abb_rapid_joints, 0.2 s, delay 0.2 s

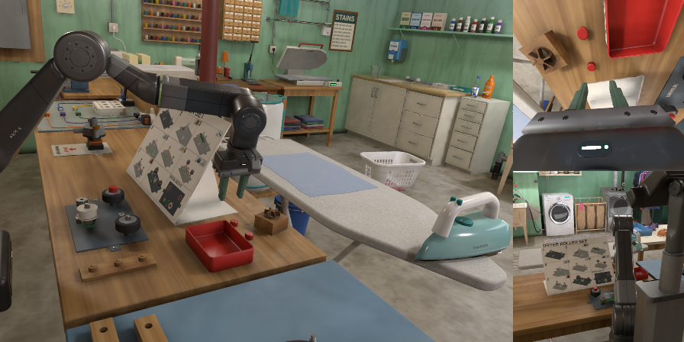R joints 16 52 44 14 88 -106, 678 -192 95, 0 25 -97, -100 2 0, 40. Torso joints 382. Base. Camera 243 -1029 501, 49 81 -34, 87 -49 9
MoveAbsJ [16.4,52.3,43.6,14.0,88.2,-106.4], vmax, fine, tool0;
g_MoveTo 40.1;
Set_torso [382.0];
Set_base [0.0,0.0,0.0];

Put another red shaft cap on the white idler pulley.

MoveAbsJ [16.1,56.0,42.3,14.6,85.6,-106.8], vmax, fine, tool0;
Set_base [0.0,0.3,0.0];
